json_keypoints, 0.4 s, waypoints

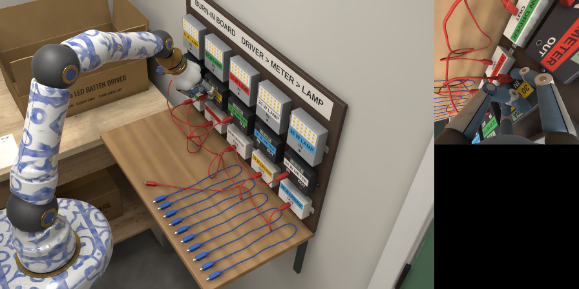R 620 175 158, 52 -1 -85, 85 -2 52, 27, tips 0 27 99, 16 8 145, -17 8 145. Base. Camera 25 -831 1053, 40 61 -68, 85 -53 2
{"arm": {"points": [557.8, 177.0, 260.9, 600.2, 175.7, 146.2, 640.1, 174.8, 170.5], "thumb": [0.0, 27.4, 99.5], "index": [16.2, 7.5, 144.9], "middle": [-16.8, 8.5, 145.3]}, "base": [0.0, 0.0, 0.000]}

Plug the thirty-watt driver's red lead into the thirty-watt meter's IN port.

{"arm": {"points": [556.3, 175.1, 268.0, 592.5, 174.2, 150.7, 637.5, 175.0, 175.9], "thumb": [0.0, 28.1, 102.5], "index": [18.7, 15.5, 148.8], "middle": [-16.7, 9.6, 147.1]}, "base": [-0.3, 0.0, 0.000]}
